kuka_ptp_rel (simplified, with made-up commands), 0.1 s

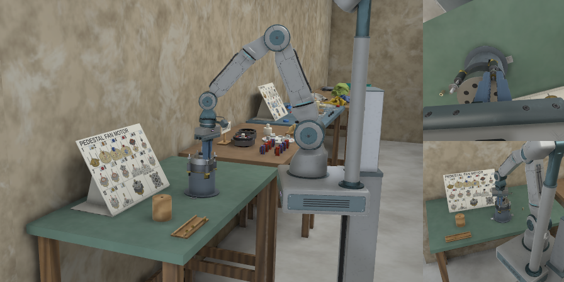R joints 12 16 10 124 -4 40 -147, 459 -25 990, 1 0 -100, 54 84 1, 10. Torso joints 548. Base. Camera 305 1854 1450, 7 -98 -21, -100 -7 1

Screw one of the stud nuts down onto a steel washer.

PTP_REL {A1 -1.33, A2 -0.08, A3 -1.42, A4 0.03, A5 0.45, A6 -0.06, A7 6.87}
GRIP(8.6)
